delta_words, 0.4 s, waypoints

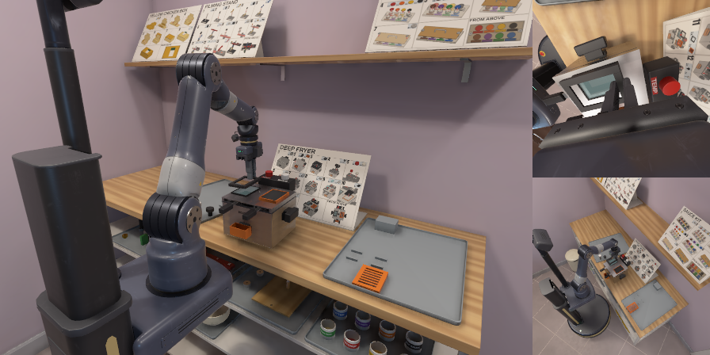R -56 361 1131, 6 100 -1, 52 -3 86, 11. Base. Camera 563, 0 31 95, 100 0 0

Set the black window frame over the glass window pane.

R right 1 down 8 tipaway 0 close 11 B500500500
